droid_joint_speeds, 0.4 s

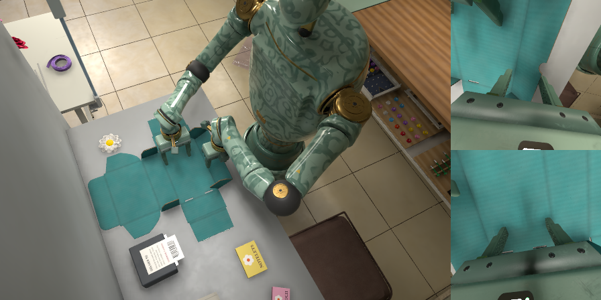R joints 46 8 -40 90 84 -127 7, 491 -32 17, 3 24 -97, 100 -9 0, 78. L joints 93 24 -105 118 100 -93 30, 383 66 50, 8 1 -100, -99 9 -8, 56. Torso joints 290. Base. Camera 688 478 1117, -30 -36 -88, -85 51 8

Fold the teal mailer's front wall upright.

[0.00, 0.00, 0.00, 0.01, 0.00, -0.01, 0.01, 0.29, -0.04, 0.00, 0.02, -0.12, -0.03, 0.04, -0.12, 0.52, 0.000, 0.000, 0.000, 0.000]
